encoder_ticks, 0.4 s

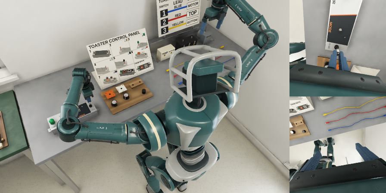R joints -5 138 36 82 -41 115 -158, 336 -344 431, 0 0 -100, 0 -100 0, 110. L joints 116 65 -112 98 -79 90 -59, 456 361 118, 1 0 -100, 100 -1 1, 9. Torso joints 326. Base. Camera -277 458 1016, 52 -34 -78, -51 -86 4
1995,3614,2457,2979,1583,3362,247,110,3367,2784,777,3164,1146,3070,1378,9,326,0,0,2048

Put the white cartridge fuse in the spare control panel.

1996,3614,2457,2979,1583,3362,247,110,3364,2788,776,3171,1143,3066,1380,0,326,0,0,2048
